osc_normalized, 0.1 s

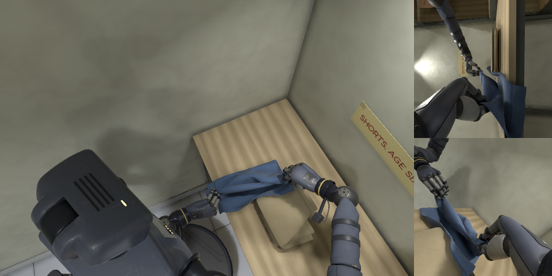R 526 -200 915, 4 43 -90, 7 90 43, 0, tips 14 39 124, 21 50 126, 4 51 125, -12 47 121, -28 49 109. L 331 -15 862, 87 16 -47, -36 85 -38, 0, tips 16 -39 125, 21 -52 126, 2 -47 125, -12 -47 122, -27 -49 110. Base. Camera 137 -238 1916, 32 34 -89, 60 -79 -9

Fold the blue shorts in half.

[-0.009, -0.011, -0.020, 0.012, 0.001, 0.016, 1.00, 0.000, 0.000, 0.000, 0.000, 0.000, 0.000, 0.000, 0.000, 0.000, 0.000, 0.000, 0.000, 0.000, 0.000, 0.000, -0.005, -0.012, -0.006, 0.074, 0.008, -0.054, 1.00, 0.000, 0.000, 0.000, 0.000, 0.000, 0.000, 0.000, 0.000, 0.000, 0.000, 0.000, 0.000, 0.000, 0.000, 0.000, 0.000, 0.000, 0.000]
